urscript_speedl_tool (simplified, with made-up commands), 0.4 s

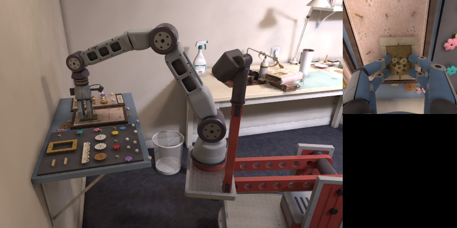R -391 529 1060, 0 100 -1, 23 -1 -97, 37, tips 18 -26 146, 18 27 146, -18 27 146, -18 -28 146. Base. Camera 1382, 0 44 90, 100 0 0

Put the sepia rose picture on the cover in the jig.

speedl(in_tool([-0.001, 0.000, 0.001, 0.00, 0.00, 0.00]), a=5)
rq_move(185)
set_thumb([0.000, -0.010, 0.004])
set_index([0.000, 0.018, 0.005])
set_middle([0.000, 0.016, 0.005])
set_ring([0.000, -0.018, 0.004])
set_base([0.000, 0.000, 0.000])
